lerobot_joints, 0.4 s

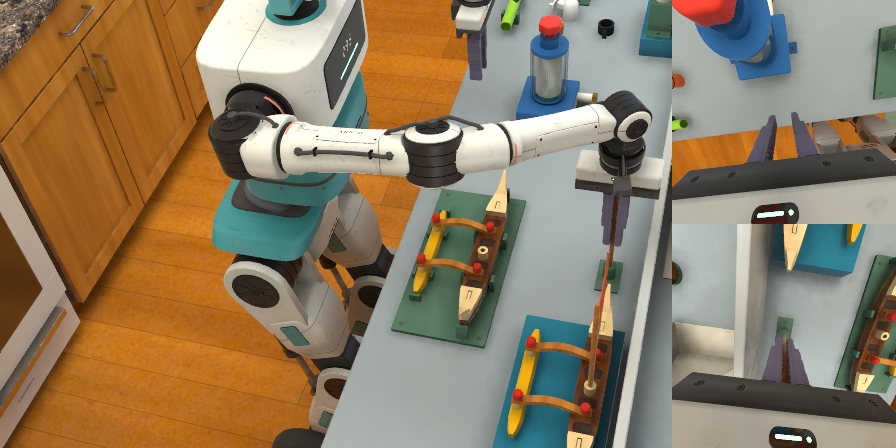R joints 96 5 -109 44 -73 83 -52, 611 -95 105, 0 -3 -100, -100 3 0, 7. L joints 92 80 -91 138 -89 91 -124, 300 301 118, 0 0 -100, -3 -100 0, 28. Torso joints 366. Base. Camera 661 -1246 1368, -30 62 -72, 95 30 -14
{"right_j1.pos": 96.5, "right_j2.pos": 4.9, "right_j3.pos": -109.1, "right_j4.pos": 43.6, "right_j5.pos": -73.3, "right_j6.pos": 83.0, "right_j7.pos": -51.9, "right_grip.pos": 5, "left_j1.pos": 92.0, "left_j2.pos": 80.3, "left_j3.pos": -90.6, "left_j4.pos": 137.8, "left_j5.pos": -88.8, "left_j6.pos": 90.5, "left_j7.pos": -124.1, "left_grip.pos": 22, "t1.pos": 366.1, "forward.pos": 0.0, "left.pos": 0.0, "turn_left.pos": 0.0}

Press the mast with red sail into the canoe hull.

{"right_j1.pos": 99.4, "right_j2.pos": 5.9, "right_j3.pos": -108.1, "right_j4.pos": 45.3, "right_j5.pos": -72.5, "right_j6.pos": 85.6, "right_j7.pos": -51.2, "right_grip.pos": 0, "left_j1.pos": 92.0, "left_j2.pos": 80.3, "left_j3.pos": -90.6, "left_j4.pos": 137.9, "left_j5.pos": -88.8, "left_j6.pos": 90.5, "left_j7.pos": -124.0, "left_grip.pos": 22, "t1.pos": 366.1, "forward.pos": 0.0, "left.pos": 0.0, "turn_left.pos": 0.0}
